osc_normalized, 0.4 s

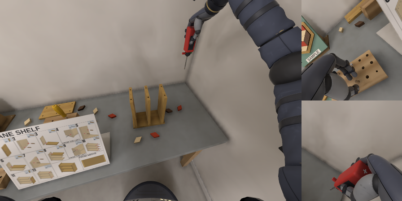R 702 -198 483, 0 0 -100, 97 25 0, 34, tips 25 29 122, 23 79 125, 4 78 125, -12 65 120, -27 73 109. L 167 772 70, 0 0 -100, -97 -26 0, 15, tips 15 -32 124, 23 -62 125, 6 -62 125, -10 -40 66, -22 -39 60. Base. Head 0 47. Camera 130 0 669, 68 0 -73, 0 -100 0

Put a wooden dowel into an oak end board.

[0.000, 0.000, 0.000, 0.000, 0.000, 0.000, 0.60, 0.000, 0.000, 0.000, 0.000, 0.000, 0.000, 0.000, 0.000, 0.000, 0.000, 0.000, 0.000, 0.000, 0.000, 0.000, 0.010, 0.006, -0.103, 0.000, 0.000, 0.000, 0.67, 0.000, 0.000, 0.000, 0.000, 0.000, 0.000, 0.000, 0.000, 0.000, 0.000, 0.000, 0.000, 0.000, 0.000, 0.000, 0.000, 0.000, 0.000, 0.000, 0.000]
